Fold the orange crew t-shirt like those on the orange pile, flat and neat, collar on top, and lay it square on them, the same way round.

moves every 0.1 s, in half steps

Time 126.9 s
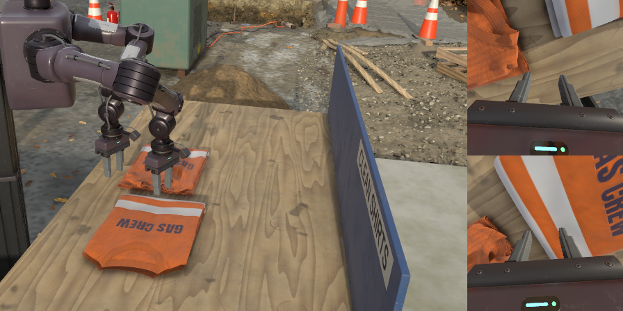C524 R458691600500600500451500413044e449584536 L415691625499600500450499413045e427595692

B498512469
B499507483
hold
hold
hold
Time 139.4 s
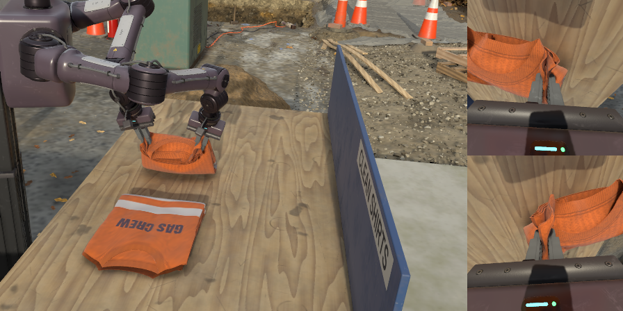C524 R483671640480591536404474511009e453591557 L440671645527591531404525510007e426562680

L498498501
hold
hold
hold
hold
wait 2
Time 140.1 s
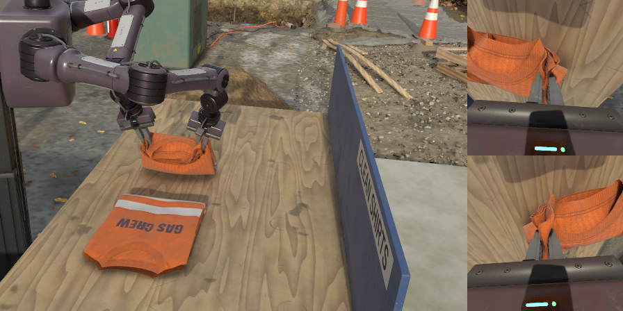C524 R483671640480591536404474511009e453591557 L440671645527591531404525510007e426562680

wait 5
B500499500
B498493500
B494485500
B491476500
B488468500
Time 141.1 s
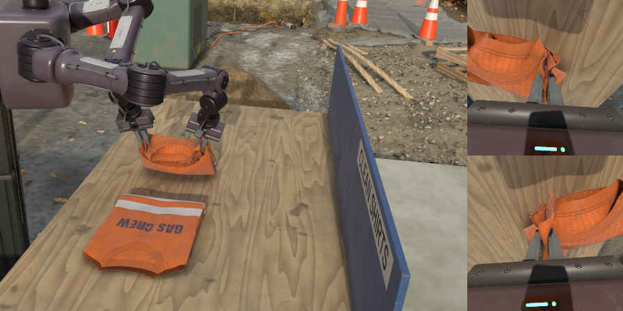C524 R483671635480591536404474511009e453591551 L439671640527591531404525510007e425562674

B485460500
B483455500
B481450500
B480447500
B479444500
